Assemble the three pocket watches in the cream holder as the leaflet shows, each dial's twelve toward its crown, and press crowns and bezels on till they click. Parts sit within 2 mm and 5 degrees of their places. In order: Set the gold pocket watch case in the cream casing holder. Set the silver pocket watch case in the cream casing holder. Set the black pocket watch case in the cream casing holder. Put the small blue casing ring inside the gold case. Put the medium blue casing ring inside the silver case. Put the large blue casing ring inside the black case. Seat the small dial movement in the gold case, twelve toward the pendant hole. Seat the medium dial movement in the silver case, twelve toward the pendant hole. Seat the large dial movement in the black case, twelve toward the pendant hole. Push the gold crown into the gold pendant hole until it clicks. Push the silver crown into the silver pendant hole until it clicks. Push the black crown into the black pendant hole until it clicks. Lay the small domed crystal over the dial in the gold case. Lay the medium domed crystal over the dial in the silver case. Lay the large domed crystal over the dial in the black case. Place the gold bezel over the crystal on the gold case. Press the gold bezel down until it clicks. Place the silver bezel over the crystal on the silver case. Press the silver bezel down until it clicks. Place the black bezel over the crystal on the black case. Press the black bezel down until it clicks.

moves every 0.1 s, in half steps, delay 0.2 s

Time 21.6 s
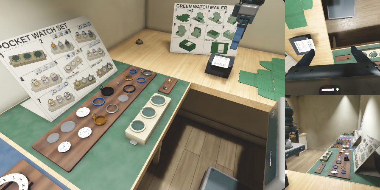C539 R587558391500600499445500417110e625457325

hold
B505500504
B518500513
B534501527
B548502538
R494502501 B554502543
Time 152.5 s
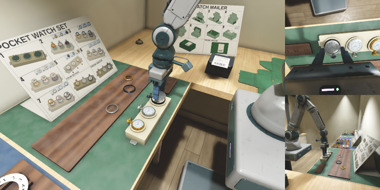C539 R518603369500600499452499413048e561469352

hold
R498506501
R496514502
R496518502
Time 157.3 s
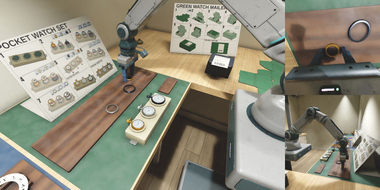C539 R485615418499600499453499412055e541500380

hold
hold
R500500500500500500495
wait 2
R500492500
R500478500
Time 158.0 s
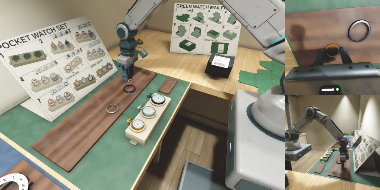C539 R485615418500600499453499412044e541500380

R500452496
R502432486
R506428460
R511444433
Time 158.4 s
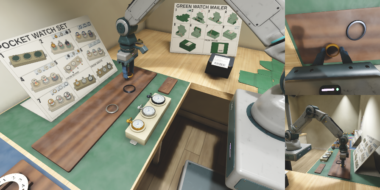C539 R485609417499600499453499412044e542497379

R515468412
R516488400
R518498395
R518500395
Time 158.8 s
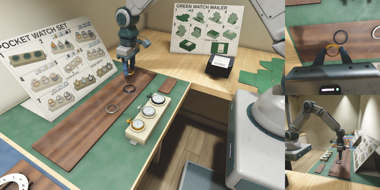C539 R487599405499600499453499412044e547486370

R518500395
R518500395499502498500
R518500395
R516498396
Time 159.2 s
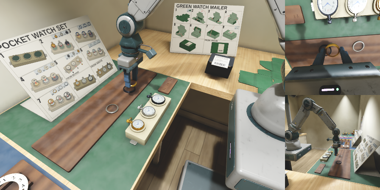C539 R491599381500600499453499412044e548479359

R518500395
R518500395
R516500396
R516500400
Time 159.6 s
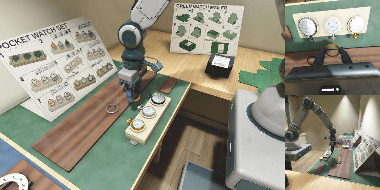C539 R494599359500600500452500412044e550474348

R514502415
R513504432
R508510459498502501500
R501514484
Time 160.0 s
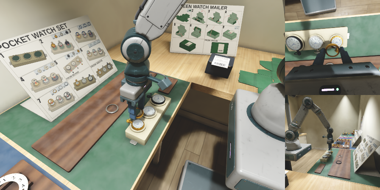C539 R497599340500600500452500412044e551471338

R499514498
hold
R500504500
hold
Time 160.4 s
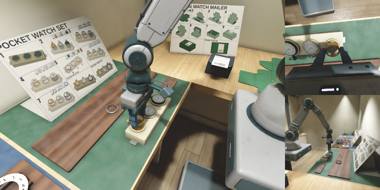C539 R498602336500600499451499413044e550472336

hold
hold
hold
R502508499
R503518501
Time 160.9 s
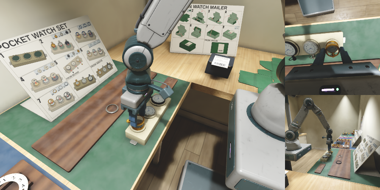C539 R498602336500600499451499413044e550472336

R503522501
R500518500
R500512500
R500508500
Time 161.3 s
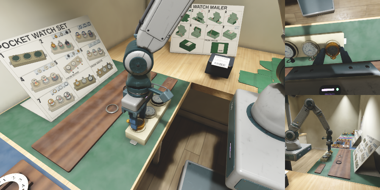C539 R498606336500600499451499413044e548474336

R500504500
R500502500500500500510
R500500500500500500507
hold
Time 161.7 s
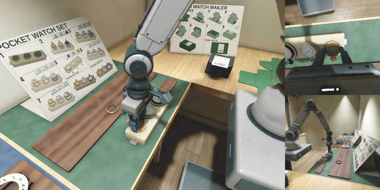C539 R498607336500600499451499413047e546475336

hold
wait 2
R500492500
R500484500
R498484501
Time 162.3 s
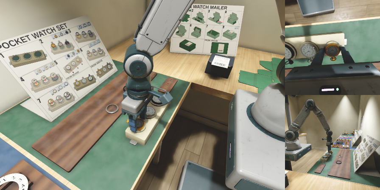C539 R498607336500600499451499413051e546475336

hold
hold
R500500500502500499478
hold
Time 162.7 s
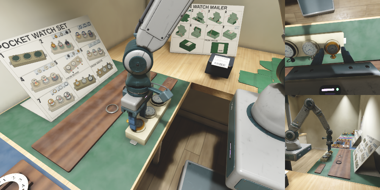C539 R498605336500600499451499413051e548474336

hold
hold
hold
R500504500
R500508500
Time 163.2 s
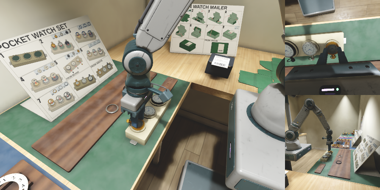C539 R498605336500600500451500413029e548474335

R500510500
R500512500
R500514500
R500518500
